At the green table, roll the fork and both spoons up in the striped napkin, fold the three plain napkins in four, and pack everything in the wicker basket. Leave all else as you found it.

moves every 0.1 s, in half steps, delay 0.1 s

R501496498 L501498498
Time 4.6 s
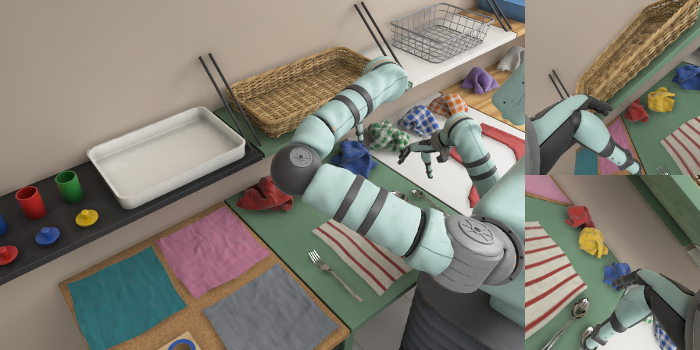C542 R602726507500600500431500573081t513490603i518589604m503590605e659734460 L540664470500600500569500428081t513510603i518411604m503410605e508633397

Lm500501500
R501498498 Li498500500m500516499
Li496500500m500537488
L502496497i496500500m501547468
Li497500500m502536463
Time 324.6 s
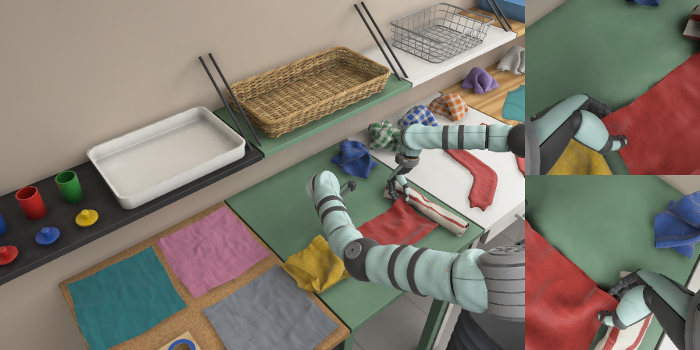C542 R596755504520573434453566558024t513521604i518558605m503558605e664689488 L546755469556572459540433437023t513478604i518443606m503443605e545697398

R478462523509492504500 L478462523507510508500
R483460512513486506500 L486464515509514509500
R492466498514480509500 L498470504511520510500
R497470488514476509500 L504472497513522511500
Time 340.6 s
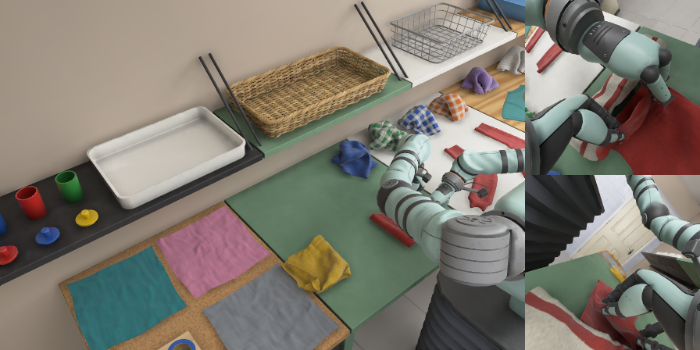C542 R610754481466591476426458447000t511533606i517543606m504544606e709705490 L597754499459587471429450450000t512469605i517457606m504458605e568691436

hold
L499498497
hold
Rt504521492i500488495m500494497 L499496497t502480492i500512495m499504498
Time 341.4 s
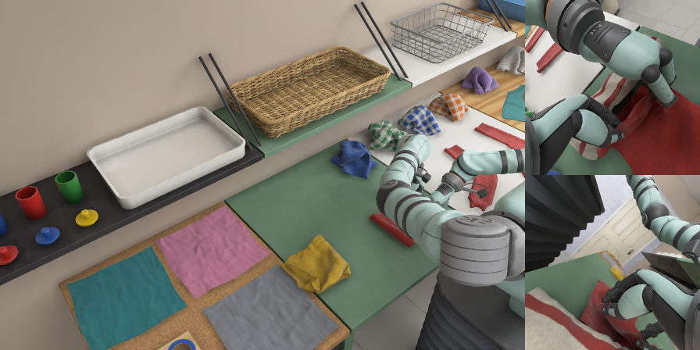C542 R610754481466591476426458447008t512530604i519550606m504551605e709705490 L597754499459587471429450450009t513471604i518450605m503449605e568691436

Rt501491500i499507499m500506500 Lt500508500i500493500m500494500
Rt500497500i500502500m500502501 Lt500503500
hold
Lm500501500
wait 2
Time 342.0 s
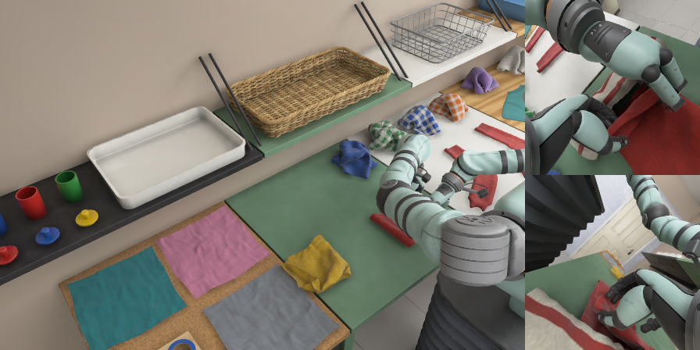C542 R610754481466591476426458447023t512522604i518557605m504557606e709705490 L597754499459587471429450450022t513478604i518443605m503444605e568691436

Lt500499500
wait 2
R504494502 L504494500
R511492505 L512492503501500498500e512486508
R519488511501500498500 L518486509504500495500e510480511
R524480514502502496500 L518480513505498494500e505476509
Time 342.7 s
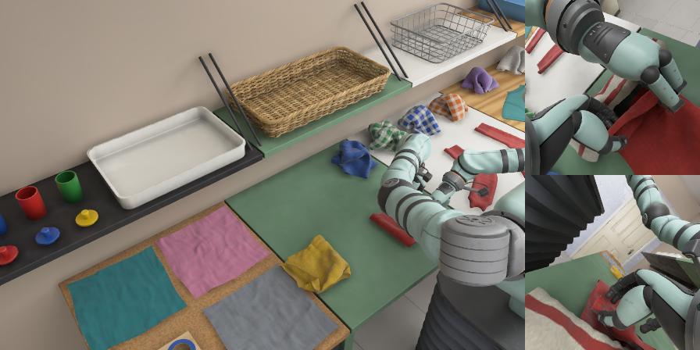C542 R612754482466591476426458447023t512522604i518557605m504557606e710703490 L599753500460587472429451450022t513478604i518443605m503444605e569688438

R526468515504504495500 L515468510507496490500e486478506
R526458515504506495500 L513458506511494487500e466478501
R524458516503508495500 L506462501511490487500e459478498
R522466515501512494500 L500470496510484489500e461486494
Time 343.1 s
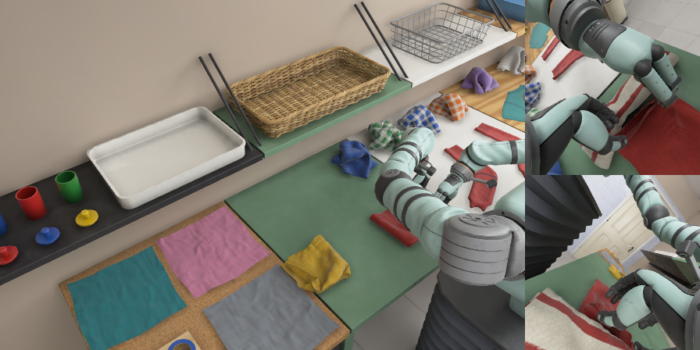C542 R617748486468592479424462448023t512522604i518557605m504557606e715697491 L603748503467591476427459445022t513478604i518443605m503444605e565684439

R521470517502514496500 L495472496511480492500
R521470517502516496500 L494472495510478494500
R522472515502516496500 L493476492508478493500
R521474517502516496500 L492476489508478493500
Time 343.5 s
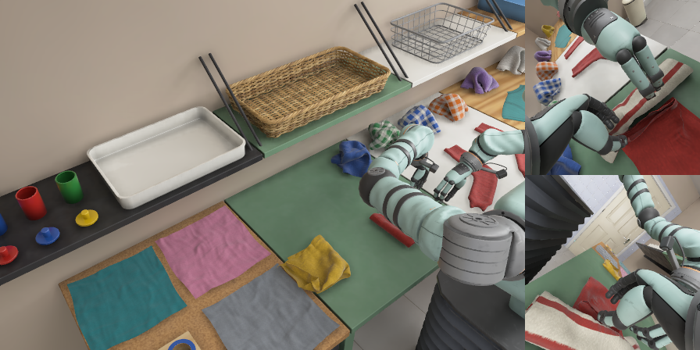C542 R623740491469594484416466458023t512522604i518557605m504557606e723687492 L602741502477595479435469431022t513478604i518443605m503444605e554682436

R519474516502516496500 L488478488507478495500
R520474514502516496500 L486478487507478495500
R520478514502516496500 L485480484509478495500e467506482
R519478516502516496500 L482482482509478495500e467510477
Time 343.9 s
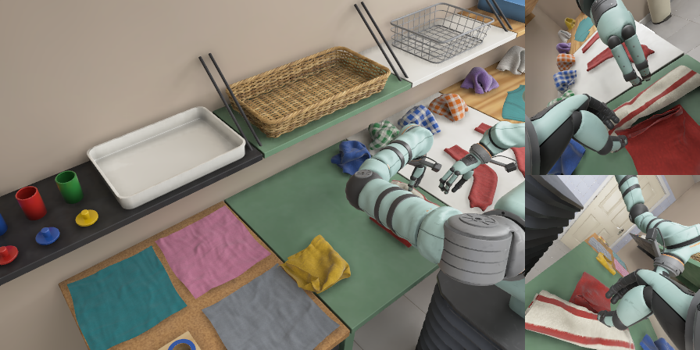C542 R627735495470595489411468468023t512522604i518557605m504557606e728679491 L600737500485597482447476419022t513478604i518443605m503444605e546681433

R517480515502516496500 L476484480508478493500
R518482513502516496500 L474486476508478493500
R518486513500516496500 L473488474507478495500
R516488512502516496500 L471488473509480495500
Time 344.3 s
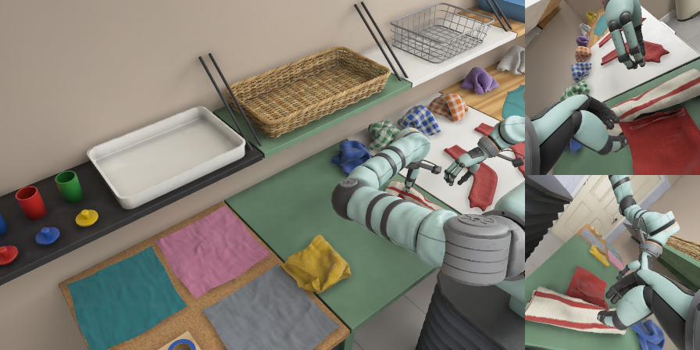C542 R631732498472596493407471478023t512522604i518557605m504557606e731673490 L596735497491599486459483410022t513478604i518443605m503444605e539683428

R513490511502516496500 L469492472507482495500
R512492508501512498500 L471494473506484496500
R509496504501508498500 L479496479504488497500
R505498503501506498500 L488498488501492498500
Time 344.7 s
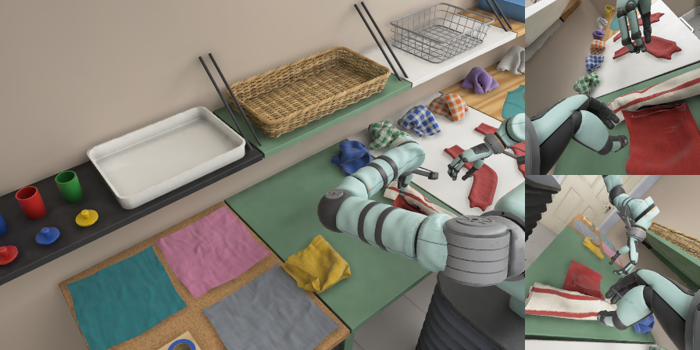C542 R634731501473596497404473488023t512522604i518557605m504557606e733667489 L589733491496600491472490405022t513478604i518443605m503444605e531684421

L494498495
hold
hold
R492498494501498498500t500498500i500503500m500502500 L493496492502498496500t500504500i500497500m500496500
